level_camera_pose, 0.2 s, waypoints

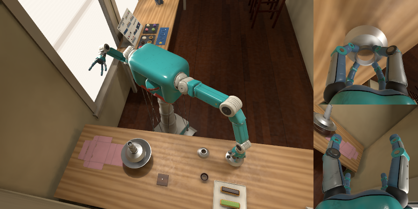R -631 1009 1074, -18 17 -97, -98 2 18, 126, tips 0 -73 123, 72 0 123, 0 72 123, -72 0 123. L 368 1377 439, -1 100 0, -94 -1 33, 43, tips 0 29 123, 29 0 122, 0 -28 122, -28 0 122. Base. Camera 1456, -12 82 56, 99 15 0
R342752518482517403402502518126t500500500i500500500m500500500r500500500 L592844360499600500406499533043t500500500i500500500m500500500r500500500 B500500500

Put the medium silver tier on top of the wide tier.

L588839360500600497407501538029t500468482i458500473m500541472r541500472
